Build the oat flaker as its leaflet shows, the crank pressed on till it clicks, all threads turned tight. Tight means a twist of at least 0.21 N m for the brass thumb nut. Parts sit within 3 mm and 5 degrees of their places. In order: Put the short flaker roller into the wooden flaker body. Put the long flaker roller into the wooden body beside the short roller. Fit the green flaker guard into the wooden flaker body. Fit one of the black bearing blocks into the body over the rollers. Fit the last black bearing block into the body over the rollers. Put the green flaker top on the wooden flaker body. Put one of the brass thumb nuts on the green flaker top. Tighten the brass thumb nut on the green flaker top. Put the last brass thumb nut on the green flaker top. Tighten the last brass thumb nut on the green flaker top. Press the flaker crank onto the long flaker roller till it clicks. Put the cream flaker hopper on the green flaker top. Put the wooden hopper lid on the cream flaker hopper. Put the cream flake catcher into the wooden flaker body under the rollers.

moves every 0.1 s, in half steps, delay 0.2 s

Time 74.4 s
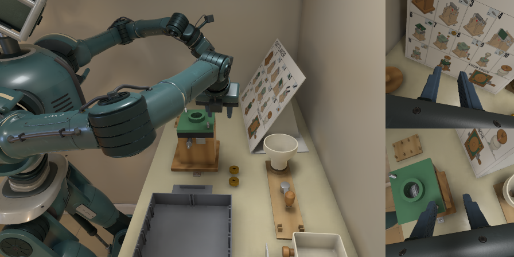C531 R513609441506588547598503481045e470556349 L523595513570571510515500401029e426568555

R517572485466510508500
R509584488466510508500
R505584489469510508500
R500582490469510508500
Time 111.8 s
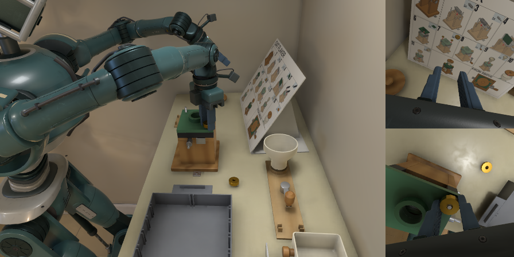C531 R502618442499600497534497406029e471545378 L524595515570571511516500401029e426569554

R503498508499608496500e489478515
R502498506500608497500e489478515
R502498506500608497500
R502498506500610497500
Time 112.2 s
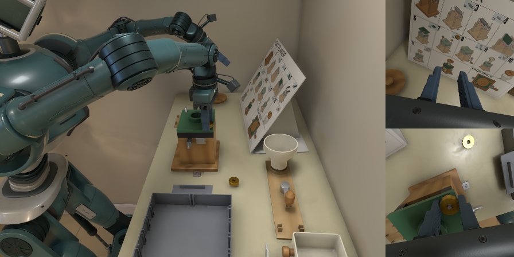C531 R502618443499600497457497410029e469540381 L524595515570571511516500401029e426569554

R502498506500610497500
R502498506500608497500
R502498503502604499500
R503496500502570499500
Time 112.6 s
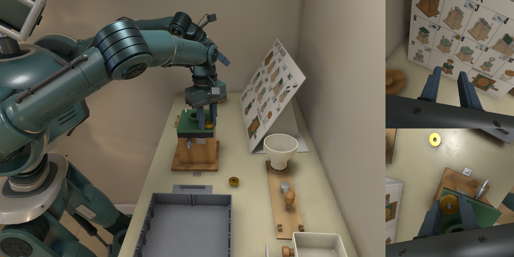C531 R502618443500600496410498457029e467537383 L524595515570571511516500401029e426569554

R500498500500528500500
hold
hold
hold
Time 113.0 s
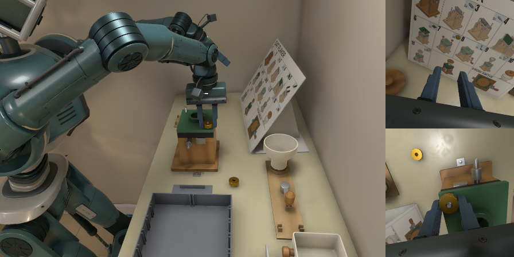C531 R503618443500600497400500505029e465535385 L524595516570571511516500401029e426569554

hold
R500498500500524500500
R500498500500544500500
R498498501500534500500
R497498500500516500500
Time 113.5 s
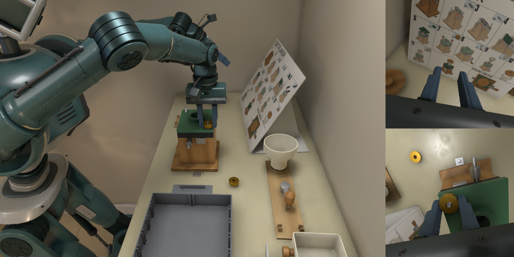C531 R503618443500600497402500520029e465534386 L524595516570571511516500401029e426569554

R497498500
hold
R497498500500504500511
hold
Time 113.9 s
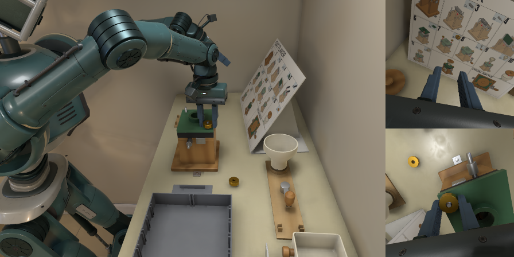C531 R503618443500600497403501525029e464534386 L524596516570571511516500401029e426569554

hold
hold
R500498500
R500482500
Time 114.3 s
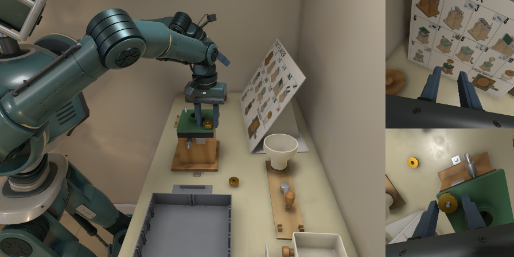C531 R503618443500600497404501527040e464533386 L524595515570571511516500401029e426569554

R500460500
R500442500
R499438498500498500500 L499500498
R500462493500494500500 L496502491
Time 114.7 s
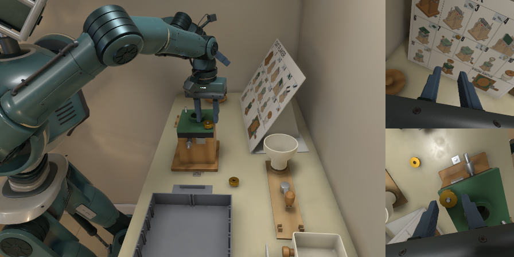C531 R503612443500600497404501527040e463532386 L524595515570571511516500401029e426569554

R501490487500486500500 L493504480500504500500
R499506476500476500500 L488508464502506499500
R500510466500468500500 L485510456502508499500
R500510460500464500500 L484508462500506500500
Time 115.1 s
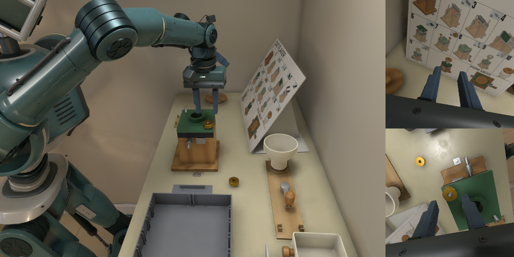C531 R503606441500600497402501520040e462528384 L523596513570571510514500401029e426569554

R500512460500462500500 L488506474500504500500
R500512460500462500500 L494504485
R499512458499462498500 L499502496500502500500
R499510458499462498500
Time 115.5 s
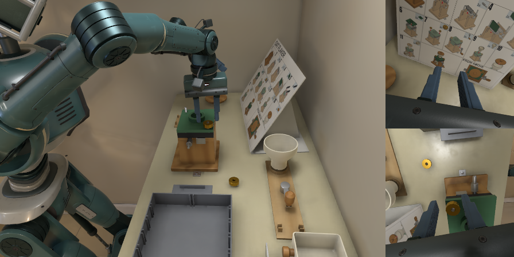C531 R503608432500600497401500489040e463529373 L520598505571570507510500401029e428569554

R498510460500460500500
R499510461500460500500
R500512460500462500500
R499510458500462500500
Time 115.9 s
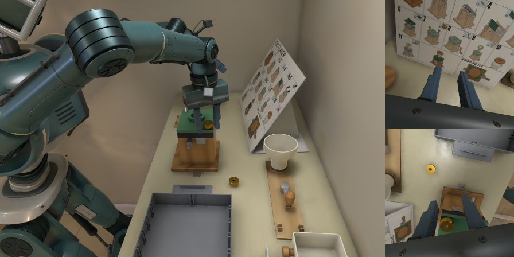C531 R502611423501600498408500461040e463530364 L520598505571570507509500400029e427570554

R499510458500462500500e494504465
R499510458499462498500 Le498494501
R500510460497462500500
R499512458498460501500
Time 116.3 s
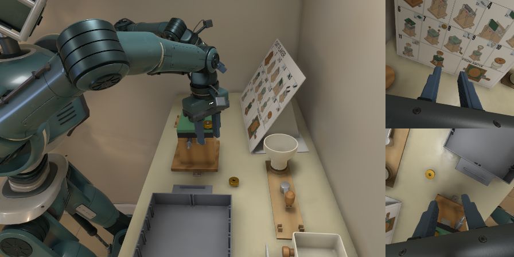C531 R502613414502600498423500437040e462531356 L520598505571570507509500400029e427569554

R499512458500460500500
R499510458500462500500
R500510460500462500500
R499512458500462500500
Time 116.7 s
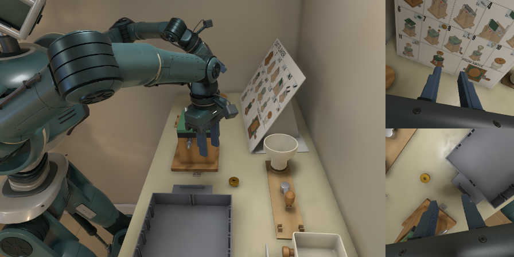C531 R502615406501600498444499417040e461534348 L520598505571570507509500400029e427569554

R499512458500462500500
R499510458499460498500
R500510460499460498500e489526461
R499510458500462500500e491536457
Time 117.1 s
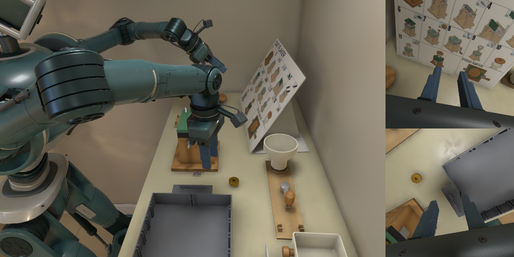C531 R502617397502600499470499405040e460537339 L520598505571570507509500400029e427569554

R499512458498462501500e489530461
R499510458499462498500
R499512458500460500500
R499510458500462500500
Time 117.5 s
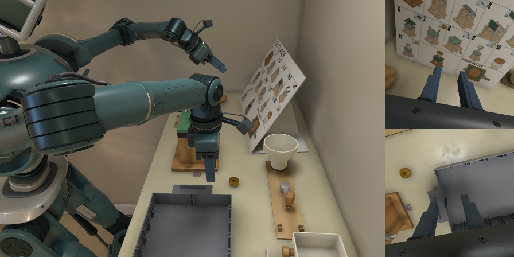C531 R502620388502600499498499400040e457543331 L520598505571570507509500400029e427569554

R499512458498462501500
R499512461497460500500
R500510460499462498500
R499510458500462500500
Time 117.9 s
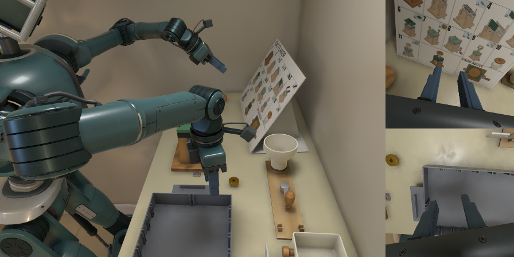C531 R502622381501600499524499403040e454546326 L520598505571570507509500400029e427569554

R499510458500460500500
R499512458500460500500
R499512458500460500500
R499510458500462500500e480506480
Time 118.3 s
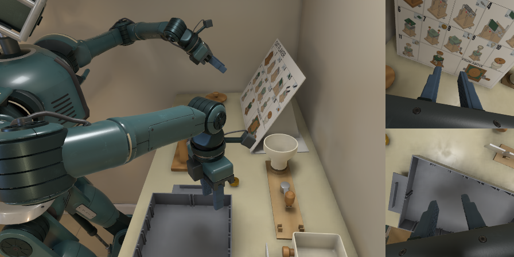C531 R502624371501600500554500416040e450551319 L520598505571570507509500400029e427569554

R500510460499462498500e481508481
R499510461499462498500e483518480
R499510461498464501500e485528479
R500506470498474501500e488522484
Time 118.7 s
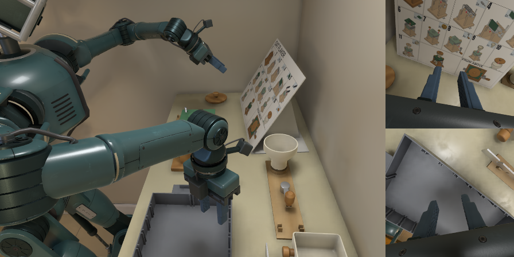C531 R502627362500600500575500434040e446553314 L520598505571570507509500400029e427569554

R499506481500482500500
R498502491
hold
hold
